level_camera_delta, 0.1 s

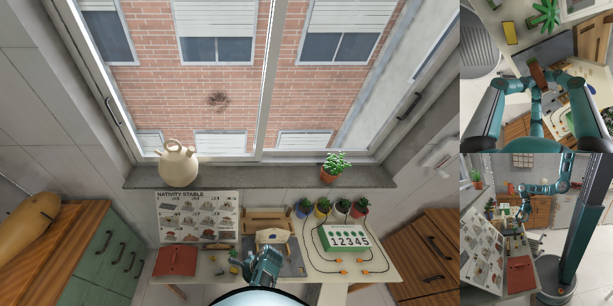R 102 887 218, 8 94 33, 75 -28 60, 13, tips 0 -9 148, 20 11 153, -11 7 150. Base. Head 25 43. Camera 999, 0 68 73, 100 0 0

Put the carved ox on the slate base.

R550513516496502494498t501506497i461482471m532491476 B500500500
